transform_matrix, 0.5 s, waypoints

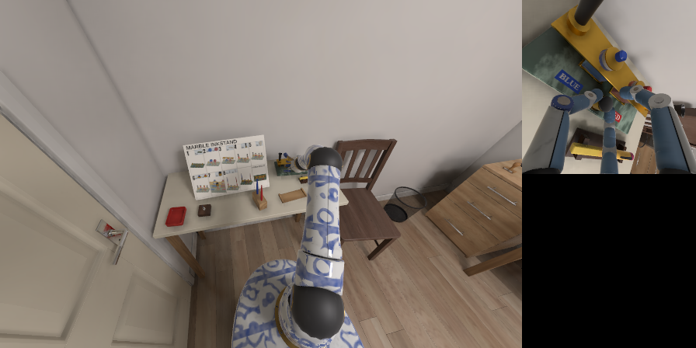R 745 -263 882, 67 -23 -71, 3 -94 33, 28, tips 0 -19 147, 23 13 146, -17 11 147. Base. Camera 19 132 1599, 69 -16 -70, -23 -97 0
matrix: 0.744 0.026 0.668 0.745 0.239 -0.943 -0.230 -0.263 0.624 0.331 -0.708 0.882; gripper: 0.028; thumb: 0.000 -0.019 0.147; index: 0.023 0.013 0.146; middle: -0.017 0.011 0.147
base: 0.000 0.000 0.000

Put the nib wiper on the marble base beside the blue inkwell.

matrix: 0.743 0.026 0.669 0.745 0.239 -0.944 -0.228 -0.263 0.625 0.329 -0.708 0.873; gripper: 0.027; thumb: 0.000 -0.020 0.147
